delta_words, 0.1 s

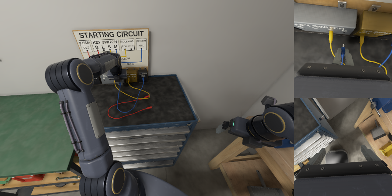R 332 411 208, 15 94 31, 91 0 -42, 110. L -185 503 646, -4 94 33, 100 0 9, 10. Base. Head 25 45. Camera 559, 0 71 71, 100 0 0

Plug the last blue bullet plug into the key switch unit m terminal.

R right 0 L right 2 down 4 away 4 tipaway 0 close 10 B500500500
